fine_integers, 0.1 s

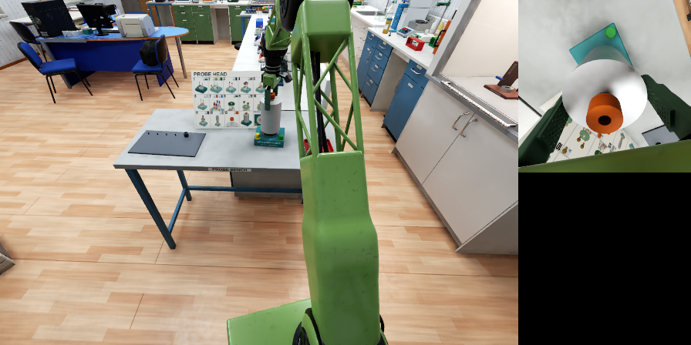R 951 -95 210, 0 0 -100, -83 56 0, 96. Base. Camera 21 176 679, 71 -16 -69, -22 -97 0
95065,-9496,20990,-14761,27720,7,9637,0,0,0

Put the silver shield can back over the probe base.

95064,-9497,20590,-14756,27711,-2,9200,-1,8,3
